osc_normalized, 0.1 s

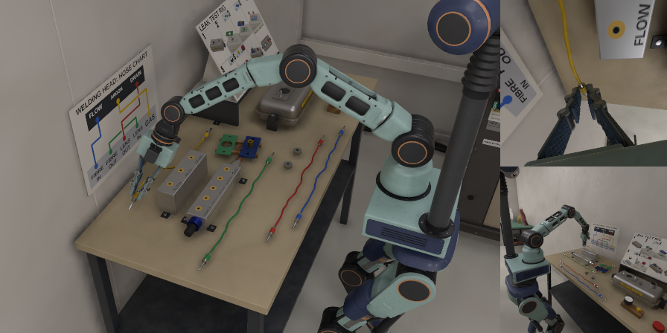R 735 257 114, 34 34 -88, -92 -6 -38, 14. Base. Camera -36 1266 1204, 30 -72 -63, -92 -39 0

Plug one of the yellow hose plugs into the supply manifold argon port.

[-0.025, -0.042, 0.048, -0.088, -0.087, 0.090, 1.00, 0.000, 0.000, 0.000]
